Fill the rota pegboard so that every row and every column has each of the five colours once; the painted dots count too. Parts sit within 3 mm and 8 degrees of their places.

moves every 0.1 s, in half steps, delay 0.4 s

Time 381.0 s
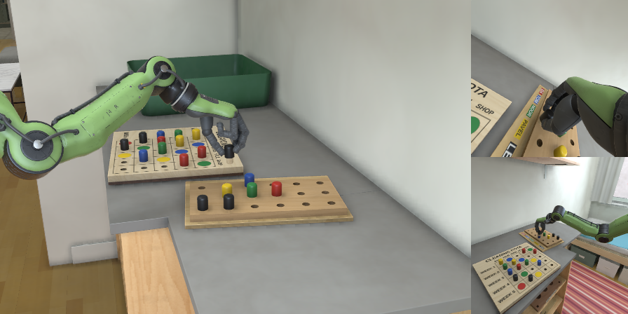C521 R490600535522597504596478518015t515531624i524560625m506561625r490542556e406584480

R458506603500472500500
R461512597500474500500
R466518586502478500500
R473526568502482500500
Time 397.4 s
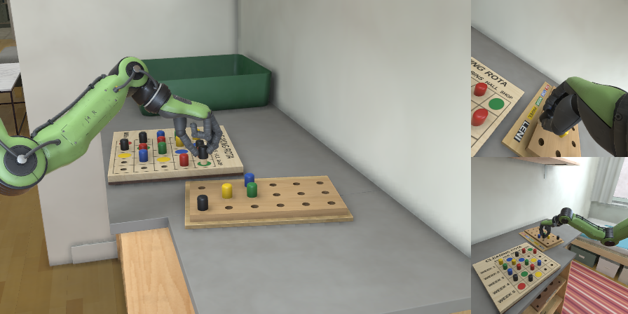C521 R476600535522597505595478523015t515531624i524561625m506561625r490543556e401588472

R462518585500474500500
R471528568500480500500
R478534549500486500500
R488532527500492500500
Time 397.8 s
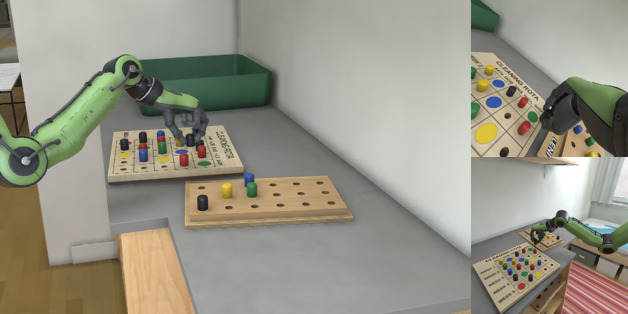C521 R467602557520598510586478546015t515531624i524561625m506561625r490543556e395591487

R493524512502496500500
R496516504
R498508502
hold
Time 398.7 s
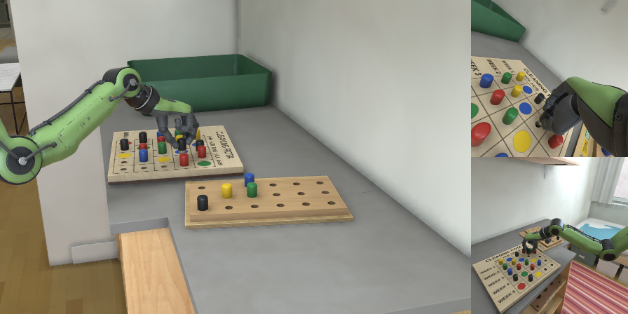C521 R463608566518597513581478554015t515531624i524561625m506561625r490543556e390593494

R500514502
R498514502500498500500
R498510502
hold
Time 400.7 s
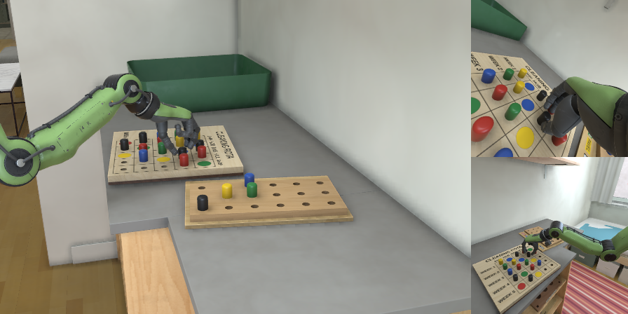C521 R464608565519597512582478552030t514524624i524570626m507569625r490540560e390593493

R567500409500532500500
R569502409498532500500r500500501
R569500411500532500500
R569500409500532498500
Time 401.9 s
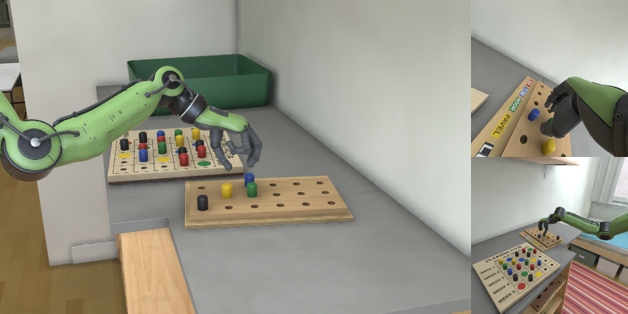C521 R501605514522598499597478496031t515524624i524570626m506570625r490540566e411579468

R502506500
hold
hold
hold
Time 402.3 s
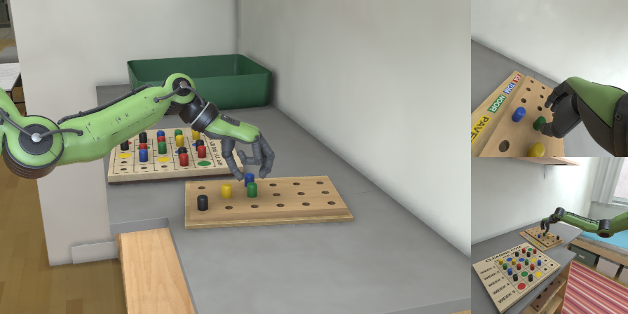C521 R504607510522598498597478493031t515524624i524570626m506570625r490540566e412578467

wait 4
R500518504500498500500
R500534504500496500500t500504500i500494500m500496500
R500540504500494500500m500495500
R500534504t500504500i500493499m500495500
R500524502500496500500t500504500i500495499m500495500
R500514502t500504500m500495500
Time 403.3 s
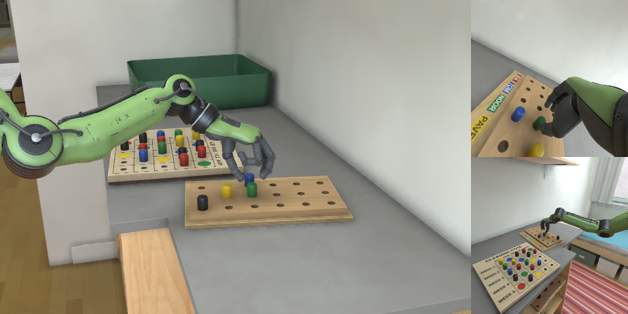C521 R504609510522598499597478494031t515524624i524570626m506570625r490540566e411579467

Rt500504500i500498500
Rt500501500i500499500m500500499
Rt501505498i499497499m500498498r500500498
Rt501509497i499495498m500496498r500500497
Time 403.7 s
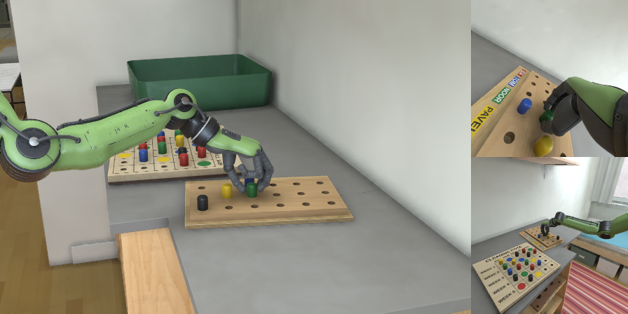C521 R504615510522598499597478497019t515529624i524562625m506564625r490540566e410580467

R500496504500502500500t501510497
R500484504i499495499m500496499r500500497
R500464504500506498500m500496499r500500497
R496452506500506500500
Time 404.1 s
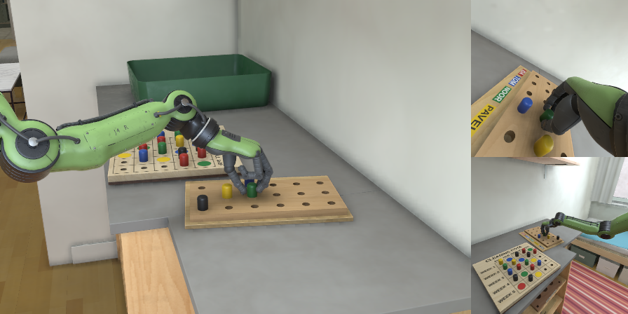C521 R504615510522598499597478497016t515531624i523561625m506562624r490540564e410580467

R474448520500502500500t501510498i499494499r500500497
R449454536500496500500
R426470551500488500500
R414486558500480500500i500494498r500501498
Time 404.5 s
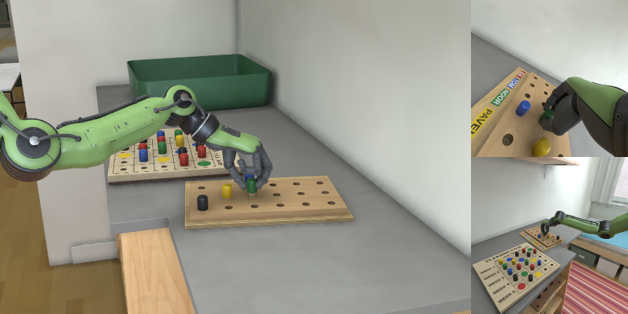C521 R504609510523597499597477495015t515531624i523561625m506561625r490540561e411578467

R407498563498474500500
R405504565500472502500
R405506565500470502500i499495498r500501498
R405506565500470502500
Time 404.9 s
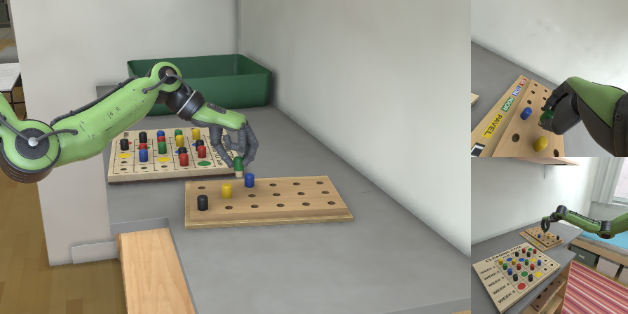C521 R491600519523597501597477502015t515531624i523561626m506561625r490541558e407582466

R405506565500468500500
R405504567500466500500
R405504565500466500500
R405504565500466502500
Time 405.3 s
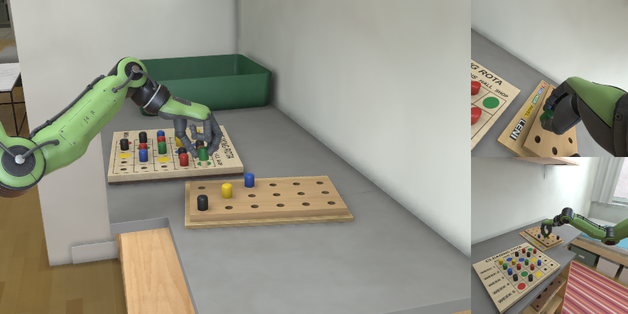C521 R474600530522597504596477519015t515531624i524561625m506561625r490542556e399589467

R403506565500466502500
R405506563500466502500
R411512560500468500500
R420520554502470500500
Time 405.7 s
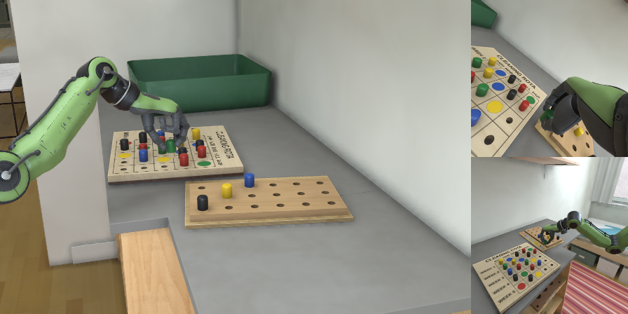C521 R455600543521597509588477541015t515531624i524561625m506561625r490542556e388596474

R437528544502476500500
R454532533500482502500
R472532520500490502500
R487526509
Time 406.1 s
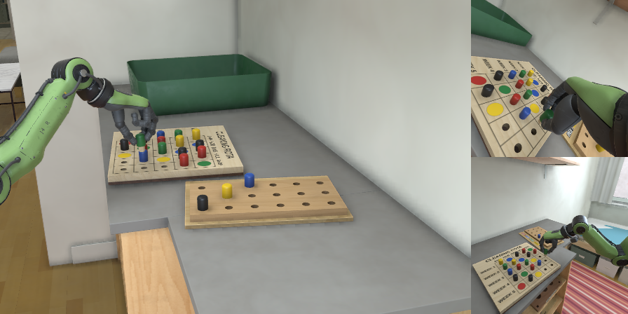C521 R436602555518597513576478561015t515531624i524561625m506561625r490542556e373602483

R496518502
hold
hold
hold
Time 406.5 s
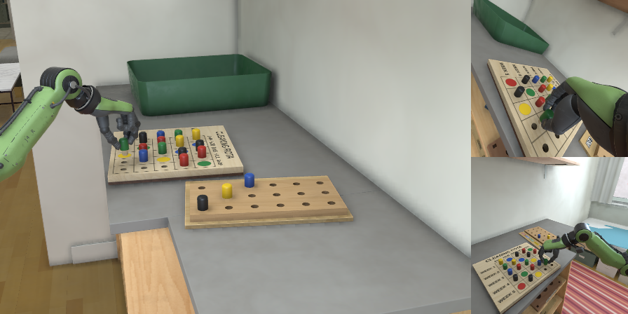C521 R428607560516598516569478569015t515531624i524561625m506561625r490542556e366603485

R498506502
R498510502500498500500
R498512502
R498512500
R498514500
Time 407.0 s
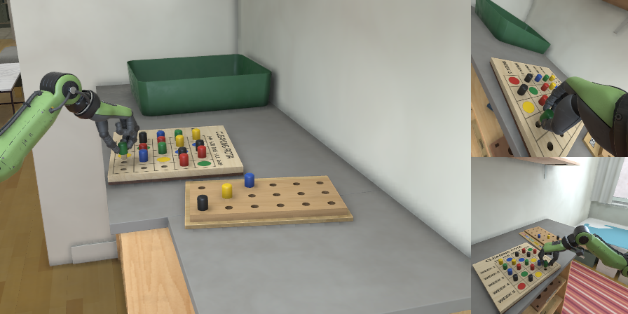C521 R428609561515598516569478569015t515531624i524561625m506561625r490542556e365604485

R500516500
hold
R500506500
hold
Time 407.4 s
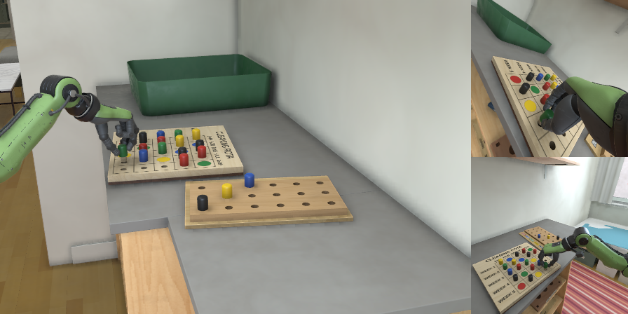C521 R427611561515598516569478569015t515531624i524561625m506561625r490542556e364604484

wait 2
R500508500
R500514500t501508498i499496499m500498500r500501500
R500516500t500503500i500499500m500499500
R500512502t500499500i500501500m500501500r500499500
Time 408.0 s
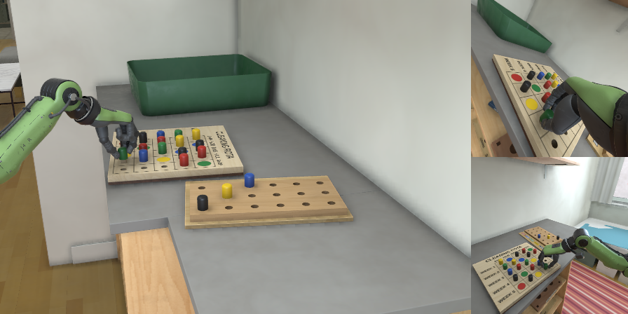C521 R427612561515598516569478569015t515531624i524561625m506561625r490542556e364604484

Rt500498500i500502500m500502500r500499500
R498502500t500497500i500503500m500503500
R500490500t500496500i500504500m500504500
R502478498t500495500i500506500m500506500r500499504
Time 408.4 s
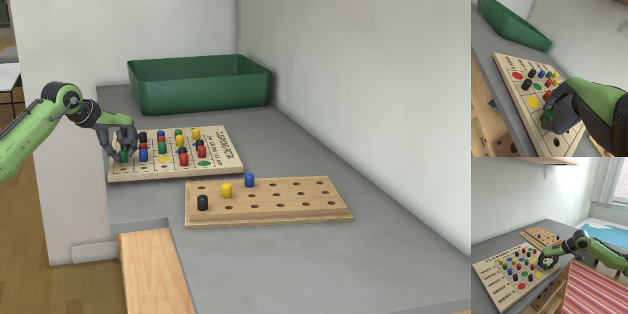C521 R428614561516598516569478569017t515530625i524562625m506562625r490543556e363604483

R509462491500504500500r500499507
R520456475500510500500r500499508
R540464451500520500500i500502500r500499506
R557478430500530500500
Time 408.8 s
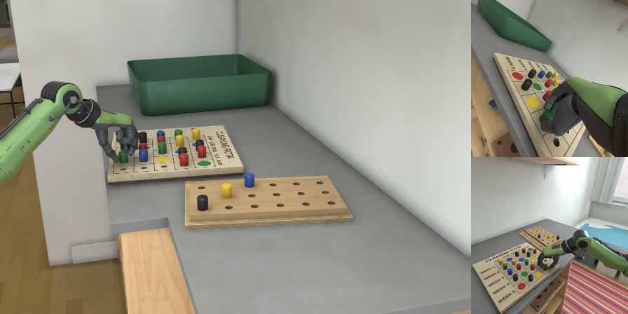C521 R428612560516598516569478569025t515526625i524566625m506567625r490542556e364604484

R566492417500534500500r500500502
R568498415500536500500
R568502415500538500500
R568502415500538500500
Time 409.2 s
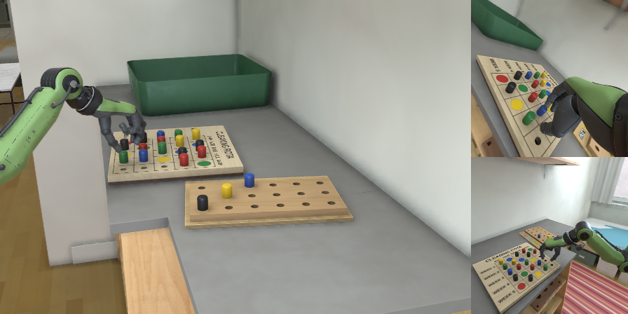C521 R437604549518598513579478557031t515524624i524570625m506570625r490540565e373602477

R568502415500538498500
R566502419498538500500
R564502422498538500500
R561502426500540500500
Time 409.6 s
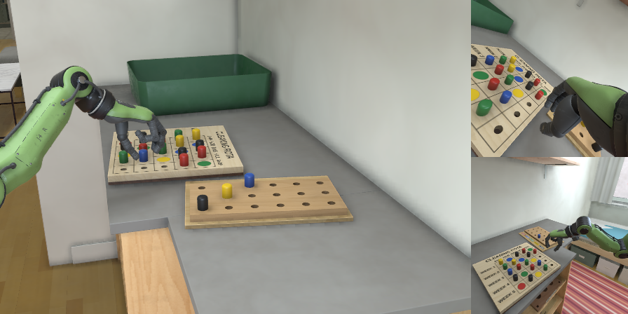C521 R449604534520598509590478537031t515524624i524570625m506570625r490540566e386596461

R559502428500538500500
R557502430500538498500
R555504434500536498500
R548508439498534500500
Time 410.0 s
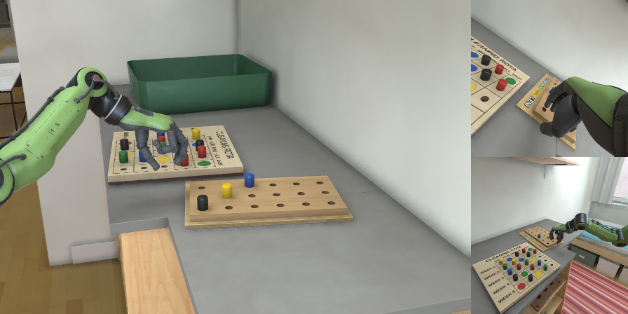C521 R463604517522598503597478511031t515524624i524570625m506570625r490540566e395587450

R542510449498528500500
R535512458500522500500
R524516474500512498500
R511518485
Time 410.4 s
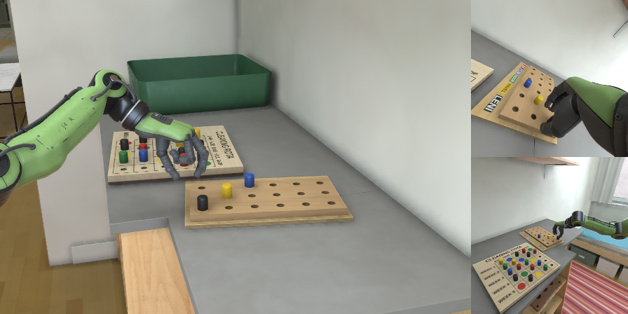C521 R475605501522598496596478483031t515524624i524570625m506570625r490540566e401581445

R504514494498502500500
hold
hold
hold
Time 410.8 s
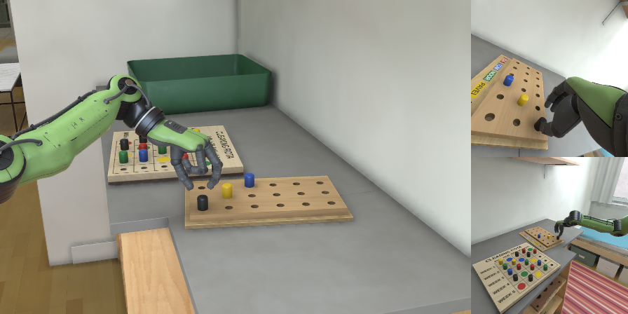C521 R479607496522597495594478476031t515524624i524570625m506570625r490540566e403579444

hold
R498518502500496500500
R498532502500490500500t500505500i500496500m500496500
R500540502500488500500i500495500m500495500
R500534504500490500500t500505500i500495500m500495500
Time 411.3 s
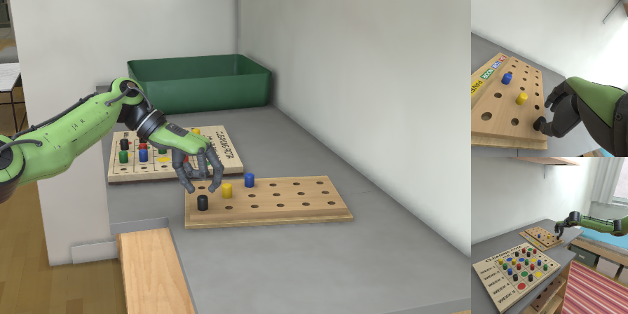C521 R480607495522597494594478476031t515524624i524570625m506570625r490540566e403579444

R498526504500494500500t500505500i500495500m500495500
R498516504500496500500t500502500i500497500m500498500
Rt501504499i499498499m500498499r500500499
Rt501508498i499497499m500496498r500500497
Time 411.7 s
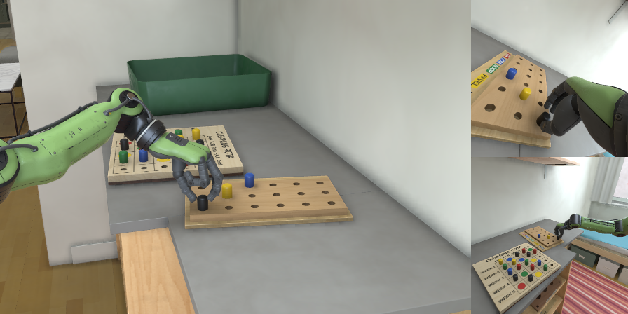C521 R479614495522597496596478483021t515529624i524565625m506564625r490540566e401580442

Rt501510497i499495499m500495498
R500504504i499495499r500500497
R500496504500504500500t501510497i499494498m500495498r500500497
R500486504500508500500
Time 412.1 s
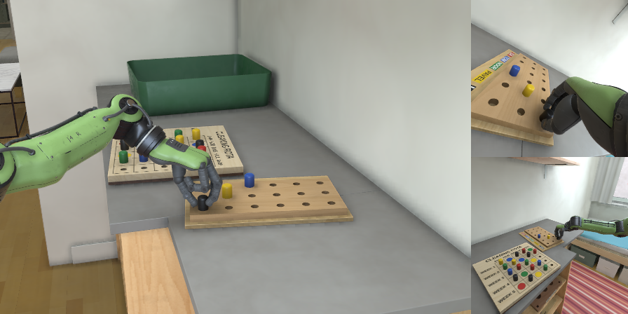C521 R479615495522597496596478484016t515531624i524563625m506563625r490540565e400580441

R500468504500512500500r500500497
R497452510500512498500i499495499
R488448531500502500500r500501497
R476454554500488500500
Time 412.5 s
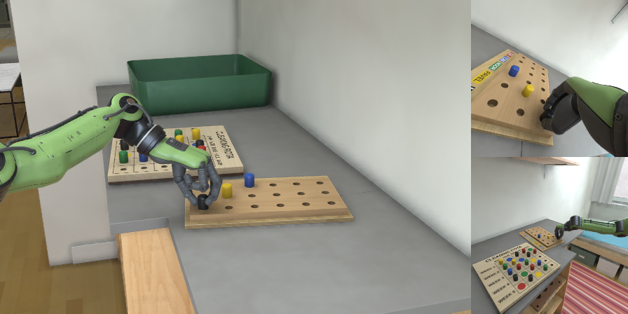C521 R479613495522598495596478481015t515532624i524562625m506562625r490540561e401580442

R467470572500474500500
R462486579500466500500r500501498
R462498585500462500500
R460502587500460500500
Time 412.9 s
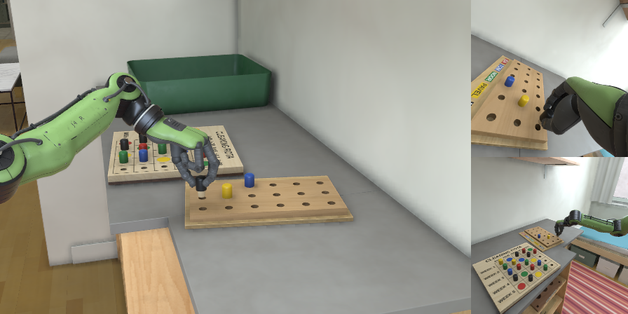C521 R477603501522597496595478480015t515532624i523562625m506562625r490541558e403580446

R457504593500460500500
R457504595500462500500
R455506599500462500500
R453508603500462500500
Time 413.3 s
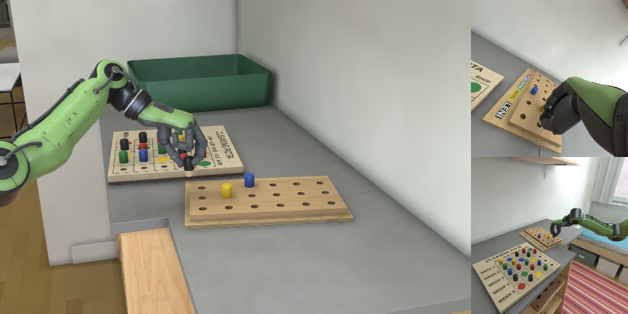C521 R470600517522597501597478505015t515532624i523562625m506562625r490542556e400586454

R455512599500464500500t500510497m500496499r500501500
R459518589502468500500
R467528570502474500500
R474534550500482500500
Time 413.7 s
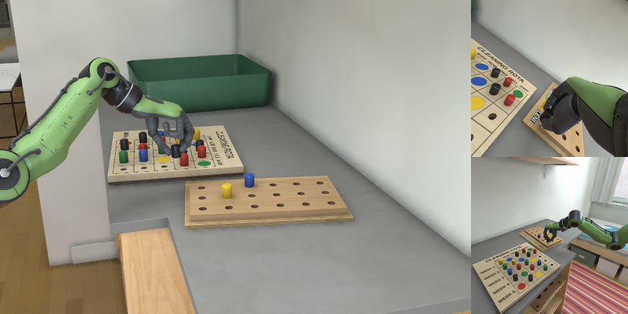C521 R461601536521598507592478532015t515532624i523562625m506562625r490542556e393593468

R484534529500488500500
R491528513
R498518504
R498508502
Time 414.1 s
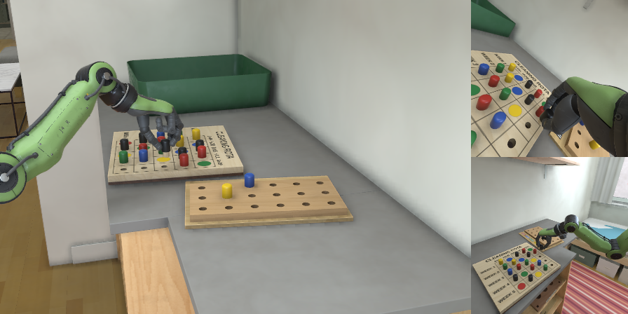C521 R454606552519598511584478550015t515532624i523562625m506562625r490543556e386597479

hold
hold
hold
hold
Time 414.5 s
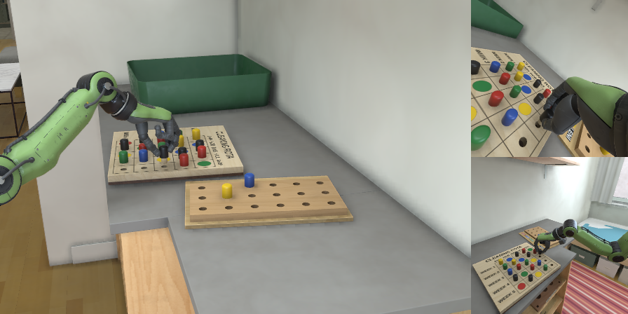C521 R453608553519597512583478551015t515532624i523562625m506562625r490543556e384598480

R500506502500500500500
R500510502
R498514502
R498514500
R498514500
R500514502500498500500
hold
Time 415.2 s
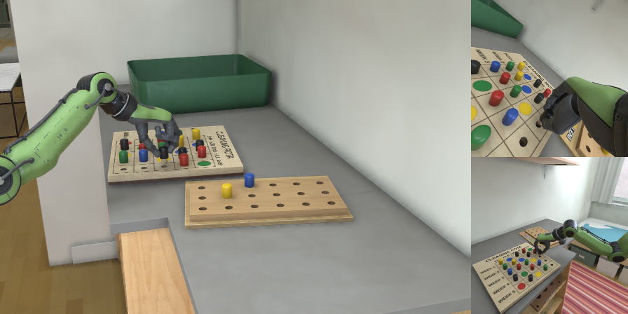C521 R453609553519597512583478551015t515532624i523562625m506562625r490543556e384598479

R498506502
R498502500500500500500
hold
R500502502
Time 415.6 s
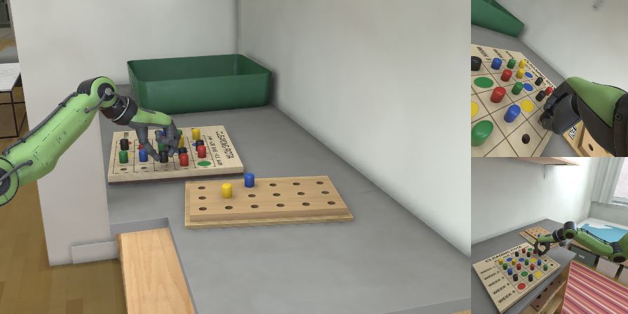C521 R453612553519598512583478551015t515532624i523562625m506562625r490543556e383598479

R500508502
R498514502t500507498i500496499
R498516502t500502500i500499500m500499500
R498512502t500499500i500501500m500501500
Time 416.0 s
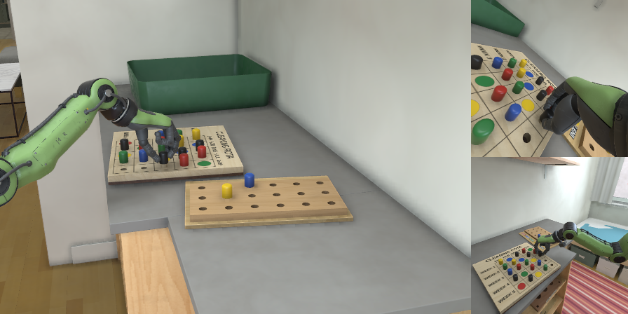C521 R453612553519598512583478551015t514532624i523562625m506562625r490543556e383599479

Rt500498500i499502500m500502500
R500502502t500497500i500504500m500504500
R500490502t500496500i500505500m500505500
R500478500t500495500i500505500m500506500r500498504
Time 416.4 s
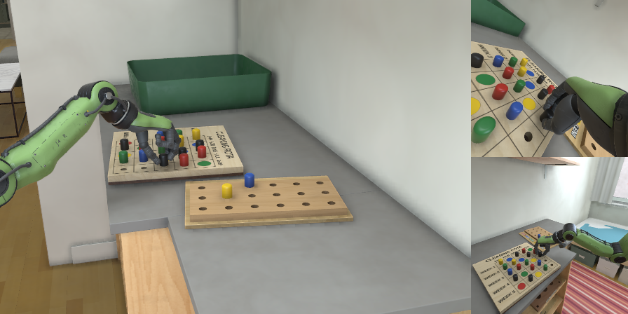C521 R453614553519598512583478551016t514531624i524563626m506562625r490543556e382599478

R509462489500506500500t501496500m500504500r500499505
R522454476500514500500t501497500r500499505
R544464451500524500500r500499506
R563480430500532500500
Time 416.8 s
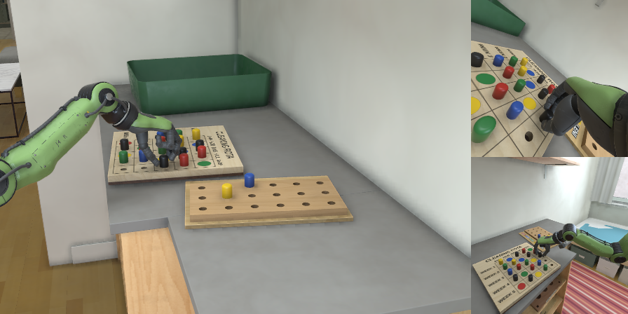C521 R453613553519598512583478551025t514528624i524567625m506567625r490543556e383598479

R574494417500536500500r500499504
R576498415500536500500
R576502415500536500500
R576502417500536498500
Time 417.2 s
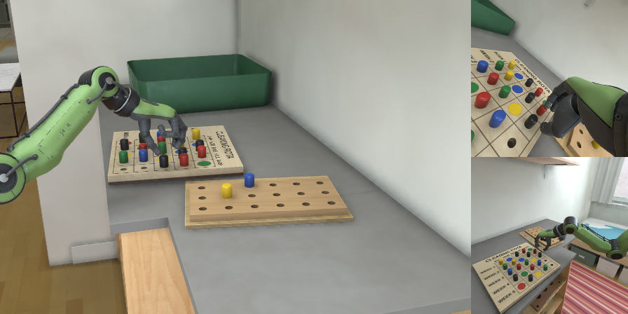C521 R459605545520598509589478541031t515524624i523570625m506570625r490541563e391594474

R574504419500534500500
R568504425498532500500
R557508436498526500500
R544512451500518498500
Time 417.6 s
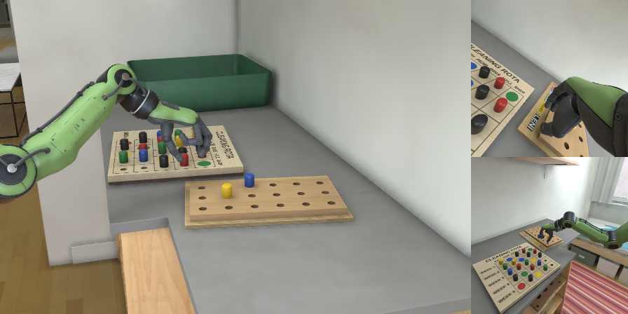C521 R477604526522597504597478514031t515524624i523570625m506570625r490540566e401588464

R528516468500510498500
R513518483500506500500
R504512494
R502506500
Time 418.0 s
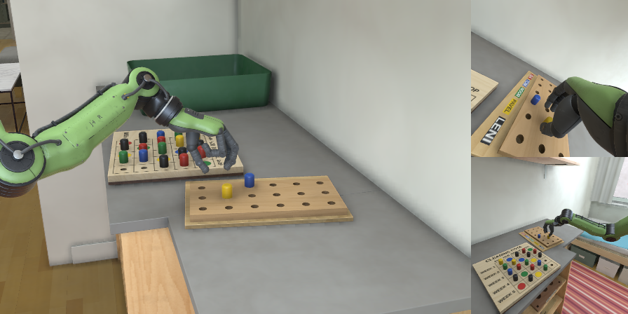C521 R488605513522598499598478496031t515524624i523570625m506570625r490540566e406582459

hold
hold
R500518504500496500500
R500534504500494500500t500504500i500495500m500496500
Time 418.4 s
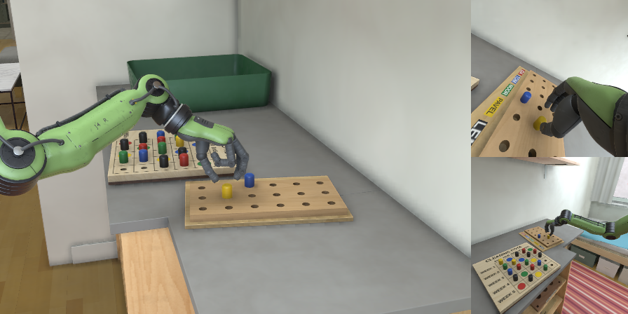C521 R491607509522598499597478493031t515524624i523570625m506570625r490540566e406582458

R498540502500494500500m500495500
R498534502500494500500t500504500i500494500m500495500
R500524502t500504500i500495500m500495500
R500514504500498500500m500495500
R500508504t500504500
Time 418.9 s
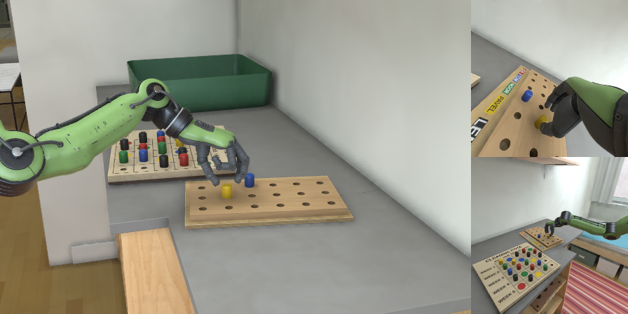C521 R491611509522598499597478495027t515526624i523567626m506568625r490540566e405583458

Rt500501499i500498499m500499499
Rt500505499i500496499m500498499r500500498
R500504504t501509497i499494498m500496498r500500497
R500496504
